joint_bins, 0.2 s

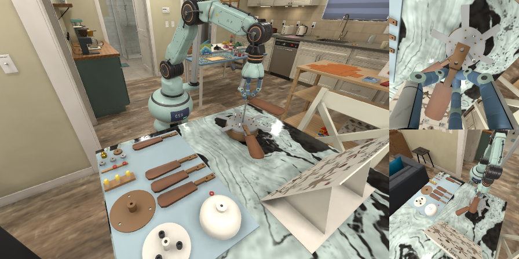R joints -13 23 76 -2 73 -72, 530 119 247, 0 0 -100, 9 100 0, 8, tips 0 -20 145, 9 5 142, 0 6 144. Torso joints 282. Base. Camera 1032 -483 574, -70 43 -57, 53 85 0

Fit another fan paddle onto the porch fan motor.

112 149 95 126 140 97 39 128 128 128 128 128 128 128 128 128 128 128 128 128
